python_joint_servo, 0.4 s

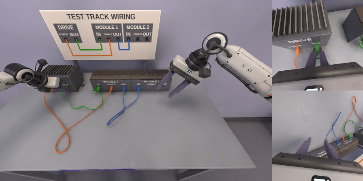R joints 71 37 -57 92 -92 89 -116, 518 -113 141, 6 42 -91, 24 88 42, 60. L joints 59 70 -64 88 -112 57 24, 583 474 47, 51 4 -86, 7 -100 0, 15. Torso joints 377. Base. Head 3 45. Camera 152 5 498, 71 4 -70, 6 -100 0
right.servo_j([1.231, 0.652, -0.998, 1.600, -1.599, 1.561, -2.027])
right.gripper.move(0.060)
left.servo_j([1.021, 1.227, -1.116, 1.543, -1.963, 0.998, 0.426])
left.gripper.move(0.015)
torso.move(0.377)
base.move(0.000, 0.000, 0.000)
head.move(0.060, 0.779)

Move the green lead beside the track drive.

left.servo_j([1.021, 1.230, -1.116, 1.549, -1.963, 1.000, 0.428])
left.gripper.move(0.026)
